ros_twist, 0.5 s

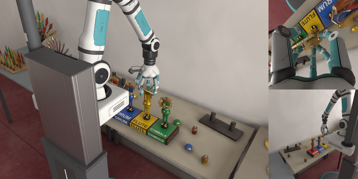R 376 -68 227, -7 -2 -100, 100 0 -7, 43, tips 0 -59 147, 39 -12 149, 8 12 146, -9 12 146, -40 -12 149. Base. Camera -527 -656 905, 67 51 -53, 60 -80 0

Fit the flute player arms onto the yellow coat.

twist: {linear: {x: 0.000, y: -0.001, z: -0.011}, angular: {x: 0.00, y: 0.00, z: 0.00}}
gripper: {position: 0.041}
thumb: {thumb_x: 0.000, thumb_y: 0.000, thumb_z: 0.000}
index: {index_x: 0.000, index_y: 0.000, index_z: 0.000}
middle: {middle_x: 0.000, middle_y: 0.000, middle_z: 0.000}
ring: {ring_x: 0.000, ring_y: 0.000, ring_z: 0.000}
little: {little_x: 0.000, little_y: 0.000, little_z: 0.000}
cmd_vel: {linear: {x: 0.000, y: 0.000}, angular: {z: 0.000}}
